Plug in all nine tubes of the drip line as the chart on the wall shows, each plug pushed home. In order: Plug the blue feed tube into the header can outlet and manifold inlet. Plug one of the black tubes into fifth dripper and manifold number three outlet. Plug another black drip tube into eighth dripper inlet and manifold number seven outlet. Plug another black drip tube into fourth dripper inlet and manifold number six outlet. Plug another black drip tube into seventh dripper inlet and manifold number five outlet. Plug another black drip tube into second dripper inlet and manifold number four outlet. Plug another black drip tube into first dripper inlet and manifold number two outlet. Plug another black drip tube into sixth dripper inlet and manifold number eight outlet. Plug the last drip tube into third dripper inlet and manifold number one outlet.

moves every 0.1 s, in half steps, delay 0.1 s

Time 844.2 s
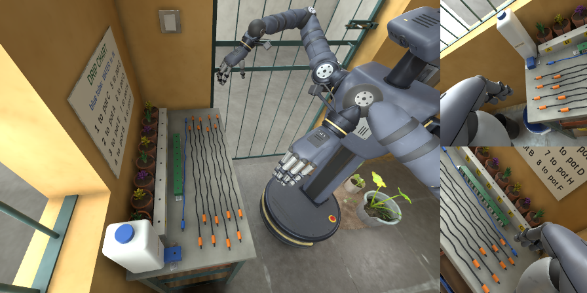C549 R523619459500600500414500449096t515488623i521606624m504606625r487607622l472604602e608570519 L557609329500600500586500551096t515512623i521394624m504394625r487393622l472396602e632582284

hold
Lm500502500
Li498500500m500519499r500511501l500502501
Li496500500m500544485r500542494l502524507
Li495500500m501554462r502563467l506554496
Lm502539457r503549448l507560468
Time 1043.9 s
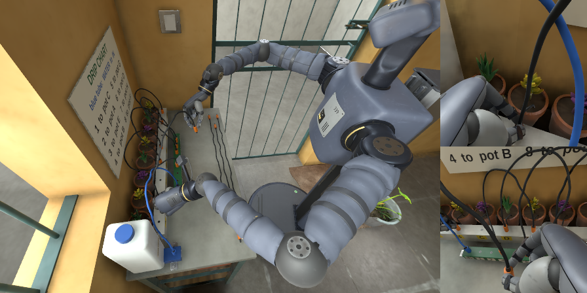C549 R483637397516574435402522500002t515535624i516559625m507545562r490544556l478542551e556597486 L455666333454576546571501570000t515462624i517446626m507456564r490459557l479459552e544604271

L501494502
Lr500498499
Lt504470486
hold
hold
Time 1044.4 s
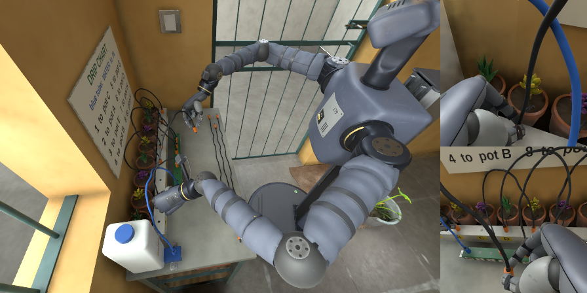C549 R482637397517574435402522500002t515535624i516559625m507545562r490544556l478542551e556596486 L455666333455577545571500570000t515462624i516446626m507455562r490457556l478458551e544603271

L500500500t502478491i504522489m500500502r500501502l500501501
L500504500t501495498i501504497m500501507r500501503l501501503
L502502499t500506500i499492499m500500507r500502508l501503506
R499500498500502500500 L500498497t499508500i498491499m500502508r500501505l501502507
R494502495502510499500 L505486494t499509501i498491500e506486491
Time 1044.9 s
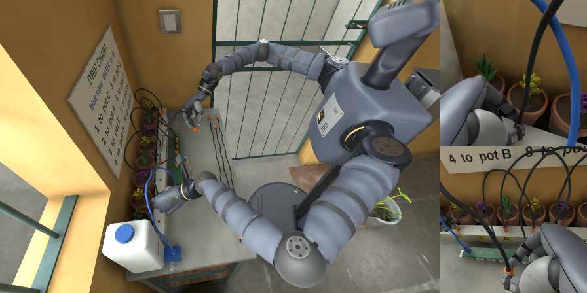C549 R483637397517574435402522500002t515535624i516559625m507545562r490544556l478542551e556596486 L455666333455577546572500570000t515462624i517444625m507456567r490458558l479459553e544604271

R486506488505518497500 L512472489t500504501i499496501m499501503r500500502l500500502e510478486
R478512479509524491500 L519460482503508500500m499499502l500500501
R469516473509528489500 L524454475503516500500i500501500r500500502
R465522471512530489500 L528448470504522502500t500499500r500500502
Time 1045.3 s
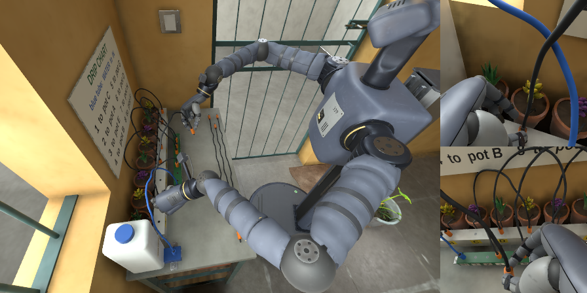C549 R480638396512575435403524510002t515535624i516559625m507545562r490544556l478542551e553594482 L456662332455577546572500569009t515471625i515436625m506457573r491459564l479461559e547600268

R466528473513532491500 L531448471506526501500
R469534480512532496500t502512496i502488495e472488444 L539450475507530503500e534486471
R472540485512532504500t502511497i502489496 L546456482507532503500e564480455
R475544488512532506500 L555464491507534503500e564488459
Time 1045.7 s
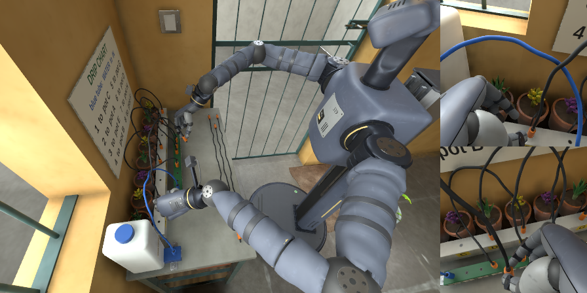C549 R471645389502581441411529536002t515535624i516559624m507545562r490544556l478542551e546592469 L464649325465574557585499553008t515470625i515437625m506456574r491459566l479461560e558595257

R480548489513534508500t501512496i502488495e490506473 L557474504507534503500e552490470
R485552493513534508500t501511496i502490496 L545482522507532503500
R485552496512532511500t501514495i502487495 L529484538507532503500
R489552498509528516500t501511497i501490497 L512486548506532501500
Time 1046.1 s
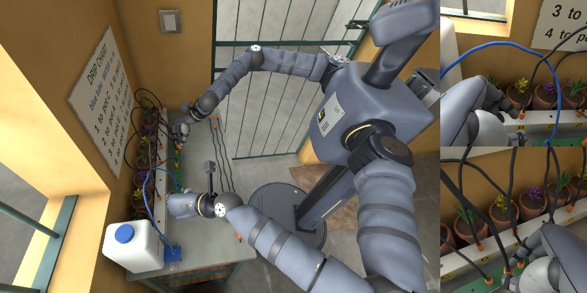C549 R466655387484585450422520559002t515535624i516558624m507545562r490544556l478542551e543594459 L476643327479570568595499531008t515470625i515437625m506456574r491459566l479461560e569593251

R493546497506526523500 L497484551506530501500
R498540497502522528500 L487484551506530501500
R500532497500516527500t502513496 L481484543506530501500
R502520499499508520500e503536498 L484488529504524502500
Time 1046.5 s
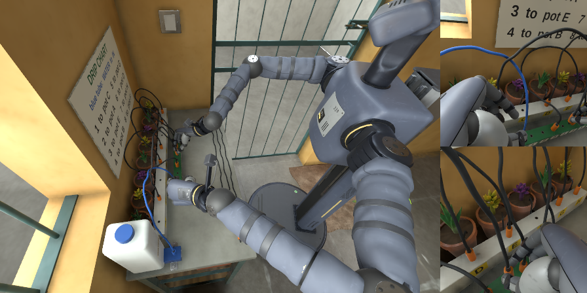C549 R464665387465584459432507573002t515535624i516559625m507545562r490544556l478542551e541601452 L477640336493568573599499511008t515470625i515437625m506456574r491459566l479461560e564590254

R502512499498502511500e505528507 L492494516504516502500
Re502518503 L499498506
hold
L501498502
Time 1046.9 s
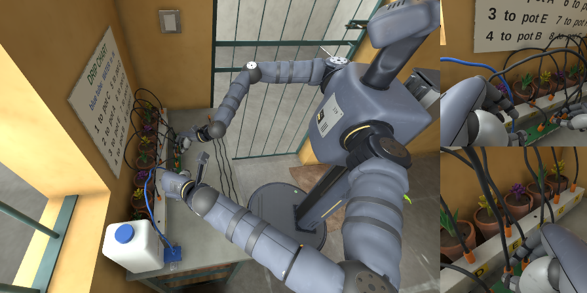C549 R463669387452578460436499576001t515536624i516559625m507545562r490544556l478542551e542607452 L475638342504565576600500495008t515470625i515437625m506456574r491459566l479461560e560592256

hold
hold
hold
R500500500
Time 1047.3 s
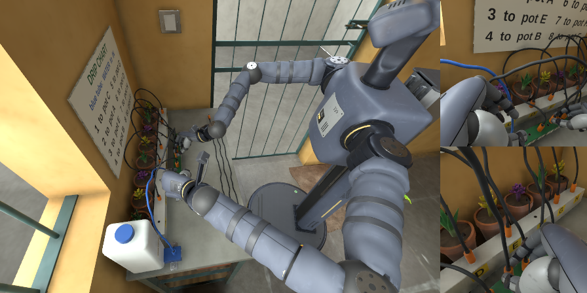C549 R463669387452578460436499576001t515536624i516559625m507545562r490544556l478542551e542607452 L475638342504565576600500495008t515470625i515437625m506456574r491459566l479461560e560592256

hold
hold
hold
R502506496498500501500
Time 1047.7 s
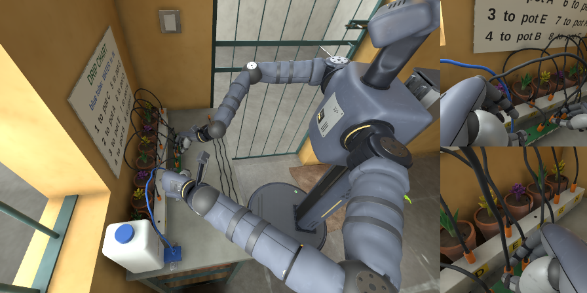C549 R463669387452578460436499576001t515536624i516559625m507545562r490544556l478542551e542607452 L475638342504565576600500495008t515470625i515437625m506456574r491459566l479461560e560592256

R505512494498500504500e504518502
R503512498e505526504
R500508503e506522505
R496504505e505518504
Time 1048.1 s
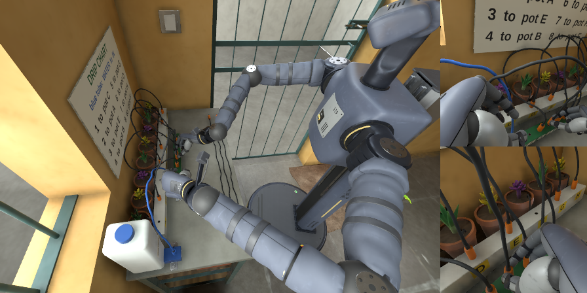C549 R464671386451577460436499576001t515536624i516559625m507545562r490544556l478542551e543610452 L475638342504565576600500496008t515470625i515437625m506456574r491459566l479461560e560592256

R499506506e504518502
R500508503e505518504
R501508502e505516504
R500506500e503512500
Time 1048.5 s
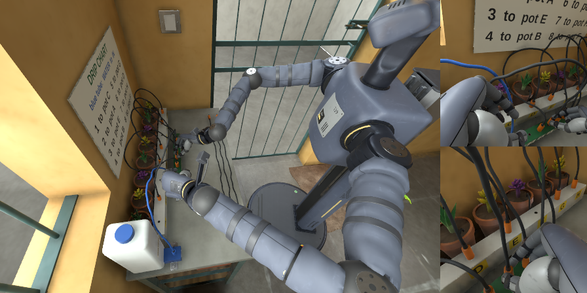C549 R463672387451577460436499576001t515536624i516559625m507545562r490544556l478542551e544614452 L475638342504565576600500496008t515470625i515437625m506456574r491459566l479461560e560592256

Rt501516495i502485495
Rt502519493i503482493
Rt502521491i504479491
Rt502524490i504476490
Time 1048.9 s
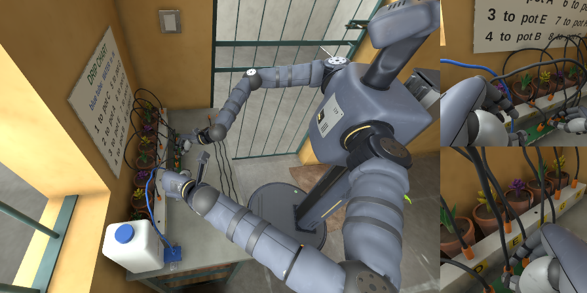C549 R463672387451577460436499576001t515536624i516559625m507545562r490544556l478542551e544615453 L475637342504565576600500495008t515470625i515437625m506456574r491459566l479461560e560592256

Rt504531485i506470485
R501508502t504533484i504468483
R501514502t504533483i504468482
R501520502t504534483
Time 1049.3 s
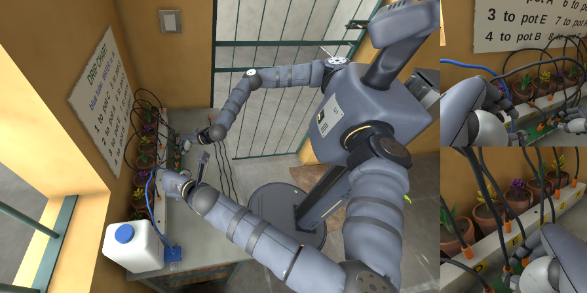C549 R463672387451577460436499576000t515537624i517559625m507545562r490544556l478542551e544616453 L475637342504565576600500495008t515470625i515437625m506456574r491459566l479461560e560592256

R501522502
hold
R500516500
hold
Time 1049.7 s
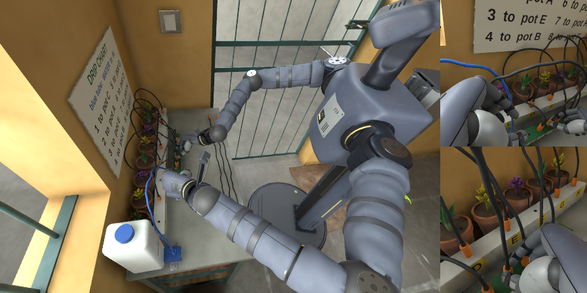C549 R464673387450577460436498576000t516537624i517559625m507545562r490544556l478542551e545617453 L475637342503565576600500496008t515470625i515437625m506456574r491459566l479461560e560592256

hold
hold
hold
R500510500t503531485i505470485m500500501r500499501l501499501
R499504498t501517493i502483493m500499505r500498503
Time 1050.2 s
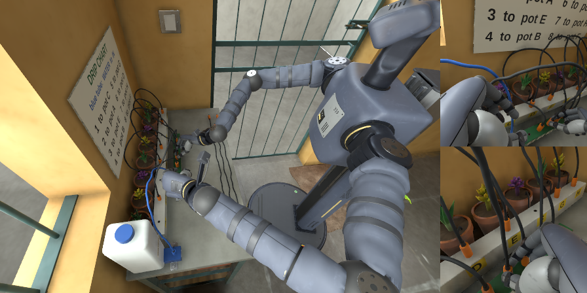C549 R464673387450577460436498576000t516537624i517559625m507545562r490544556l478542551e544617453 L475637342503565576600500496008t515470625i515437625m506456574r491459566l479461560e560592256

R497504500t500500499i500498499m500499509r500499505l501498504
Rt500494501i499504501m499499509r500498505l501498505
R500502500t500494501r500499504l500499504
R500496500t499495501i499504501m500500503
